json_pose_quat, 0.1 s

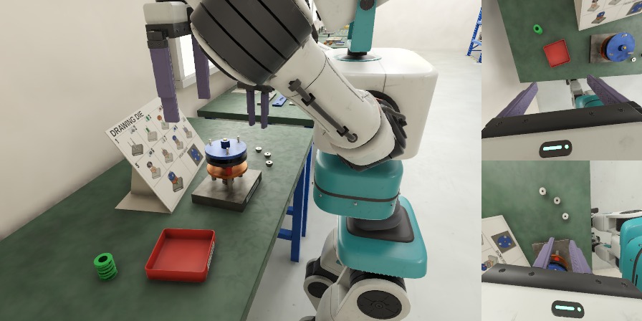R 345 -195 1034, 0 0 -100, -94 35 0, 39. L 366 238 1236, 0 0 -100, 0 -100 0, 128. Base. Camera 112 724 1394, 28 -84 -47, -96 -29 -5
{"right": {"position": [0.345, -0.195, 1.034], "rotation": [0.000, 0.570, -0.822, 0.001], "gripper": 0.039}, "left": {"position": [0.366, 0.238, 1.236], "rotation": [0.000, -1.000, -0.002, 0.001], "gripper": 0.128}, "base": [0.000, 0.000, 0.000]}

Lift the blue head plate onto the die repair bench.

{"right": {"position": [0.368, -0.153, 1.051], "rotation": [0.000, 0.533, -0.846, 0.002], "gripper": 0.041}}
